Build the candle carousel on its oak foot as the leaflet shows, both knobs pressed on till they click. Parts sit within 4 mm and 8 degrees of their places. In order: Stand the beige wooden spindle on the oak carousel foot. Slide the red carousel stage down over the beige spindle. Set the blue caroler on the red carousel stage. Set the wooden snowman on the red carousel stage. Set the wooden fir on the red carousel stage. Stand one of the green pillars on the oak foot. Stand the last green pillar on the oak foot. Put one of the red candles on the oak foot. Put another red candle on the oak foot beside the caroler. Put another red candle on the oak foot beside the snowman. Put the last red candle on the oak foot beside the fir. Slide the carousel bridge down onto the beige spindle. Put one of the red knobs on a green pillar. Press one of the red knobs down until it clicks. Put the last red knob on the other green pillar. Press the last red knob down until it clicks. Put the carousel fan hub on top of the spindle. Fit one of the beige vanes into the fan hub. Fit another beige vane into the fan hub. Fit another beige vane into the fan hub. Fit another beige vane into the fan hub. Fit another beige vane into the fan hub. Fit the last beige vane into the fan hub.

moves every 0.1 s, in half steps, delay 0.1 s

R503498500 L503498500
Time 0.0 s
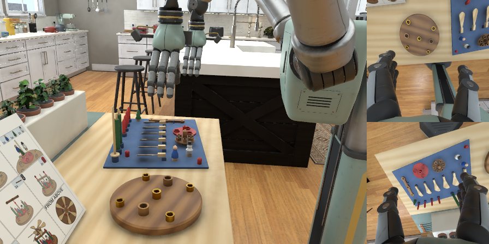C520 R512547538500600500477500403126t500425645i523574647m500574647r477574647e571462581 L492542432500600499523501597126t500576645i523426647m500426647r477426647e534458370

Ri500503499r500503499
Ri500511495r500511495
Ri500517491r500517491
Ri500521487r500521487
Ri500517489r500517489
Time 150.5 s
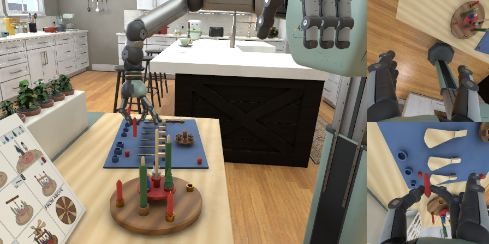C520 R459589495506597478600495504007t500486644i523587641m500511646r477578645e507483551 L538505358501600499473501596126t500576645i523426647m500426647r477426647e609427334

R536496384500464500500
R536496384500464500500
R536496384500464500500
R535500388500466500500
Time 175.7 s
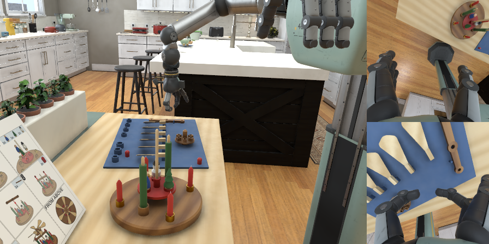C520 R490597563506600504537494593029t500476629i523602629m500522631r477602629e541486586 L538505358501600499473501596126t500576645i523426647m500426647r477426647e609426333

R491538601502450507500
R493550585501456506500
R494554561500468503500
R497550530
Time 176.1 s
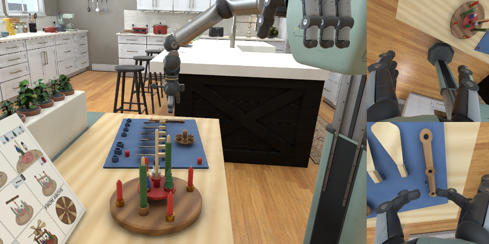C520 R488607584501600506503494600028t500476629i523602629m500522631r477602629e545488588 L538505358501600499473501596126t500576645i523426647m500426647r477426647e609426333

R500538510
R502520501
R501504498500500503500
hold
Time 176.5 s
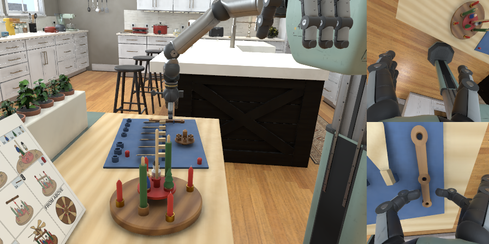C520 R487615587501600506500494600028t500476629i523602629m500522631r477602629e541491586 L538505358501600499473501596126t500576645i523426647m500426647r477426647e609426333

hold
R501498498
hold
hold
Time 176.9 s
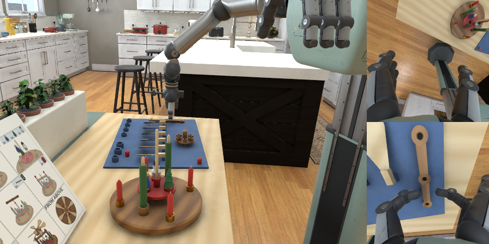C520 R487615587500600506500494600028t500476629i523602629m500522631r477602629e541491586 L538505358501600499473501596126t500576645i523426647m500426647r477426647e609426333

hold
R504496495
hold
hold
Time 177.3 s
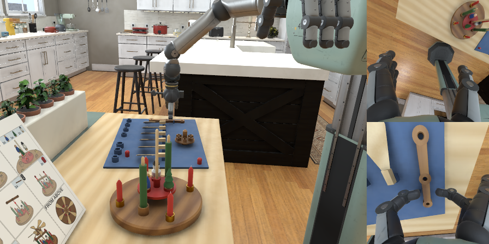C520 R487615586500600506500494600028t500476629i523602629m500522631r477602629e541491586 L538505358501600499473501596126t500576645i523426647m500426647r477426647e609426334

hold
R504510495
R506522492501500498500
R505524494
R502520497
